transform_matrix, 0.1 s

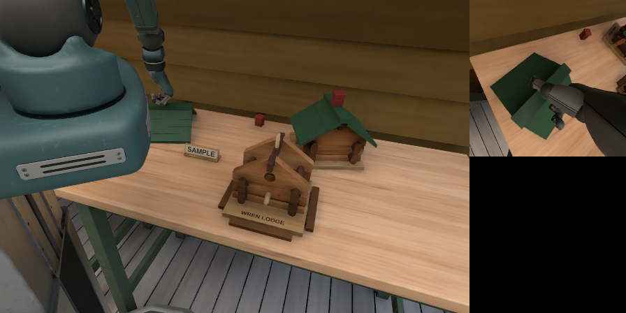R 203 563 933, -57 19 -80, 76 -25 -60, 0, tips 84 70 82, 22 50 73, 6 34 82. Base. Camera 132 -428 1375, 30 76 -57, 93 -35 2
matrix: 0.318 0.758 -0.570 0.203 0.948 -0.253 0.192 0.563 0.001 -0.602 -0.799 0.933; gripper: 0.000; thumb: 0.084 0.070 0.082; index: 0.022 0.050 0.073; middle: 0.006 0.034 0.082
base: 0.000 0.000 0.000

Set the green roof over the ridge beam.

matrix: 0.318 0.757 -0.570 0.205 0.948 -0.253 0.192 0.560 0.001 -0.602 -0.799 0.916; thumb: 0.083 0.070 0.082
